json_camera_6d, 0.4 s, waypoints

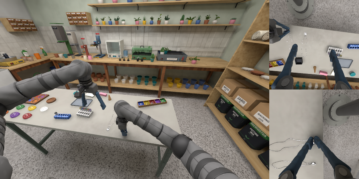R -70 309 637, 0 83 56, -7 56 -83, 3. L -265 105 587, 0 83 56, -98 -11 16, 124. Camera 625, 0 -83 -56
{"right": {"position": [-0.070, 0.309, 0.637], "rotation": [0.998, 0.040, -0.054, -0.067, 0.560, -0.826], "gripper": 0.003}, "left": {"position": [-0.265, 0.105, 0.587], "rotation": [-0.193, 0.550, -0.813, -0.981, -0.108, 0.160], "gripper": 0.124}}

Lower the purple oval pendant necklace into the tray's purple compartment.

{"right": {"position": [-0.070, 0.277, 0.614], "rotation": [0.998, 0.036, -0.053, -0.064, 0.556, -0.828], "gripper": 0.000}, "left": {"position": [-0.264, 0.105, 0.587], "rotation": [-0.193, 0.550, -0.813, -0.981, -0.108, 0.160], "gripper": 0.124}}
